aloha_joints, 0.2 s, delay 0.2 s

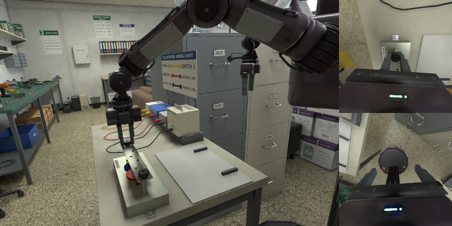R joints 158 20 -124 136 -39 40 -155, 301 -61 215, 0 0 -100, 0 -100 0, 110. L joints -57 146 18 68 -48 42 86, 580 436 103, 0 0 -100, -61 -79 0, 24. Torso joints 696. Base. Camera 95 846 372, 56 -78 -27, -82 -57 -5
[-0.998, 2.541, 0.316, 1.195, -0.837, 0.739, 1.499, 0.22, 2.763, 0.348, -2.170, 2.380, -0.684, 0.695, -2.704, 1.00, 0.696, 0.000, 0.000, 0.000]

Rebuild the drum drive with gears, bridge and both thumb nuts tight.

[-0.979, 2.553, 0.273, 1.219, -0.781, 0.747, 0.578, 0.00, 2.763, 0.348, -2.170, 2.381, -0.683, 0.693, -2.702, 1.00, 0.696, 0.000, 0.000, 0.000]
